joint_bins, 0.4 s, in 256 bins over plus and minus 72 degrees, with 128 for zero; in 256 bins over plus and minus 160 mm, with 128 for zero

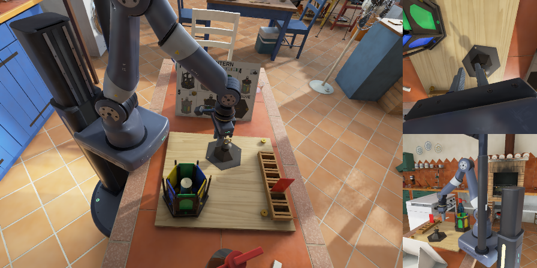R joints -19 24 104 0 52 -21, 408 121 176, 0 0 -100, -64 77 0, 26. Torso joints 483. Base. Camera 521 -353 748, -24 61 -75, 89 45 8

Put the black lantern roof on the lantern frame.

117 140 115 128 130 131 60 128 128 128 128
